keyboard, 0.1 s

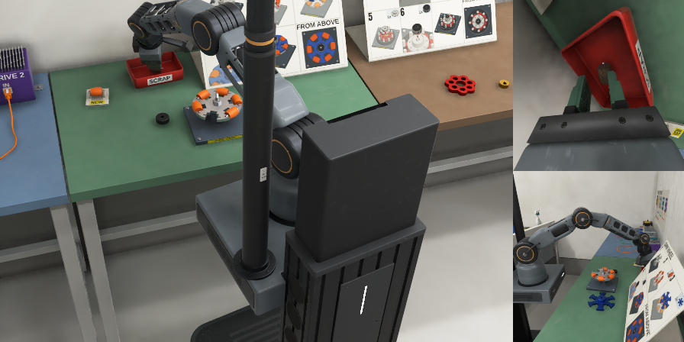R -263 1157 1694, 0 91 42, 1 42 -91, 30. Base. Camera 1207, 1 68 73, 100 -2 0

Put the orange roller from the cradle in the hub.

> a8 r15 s7 z14
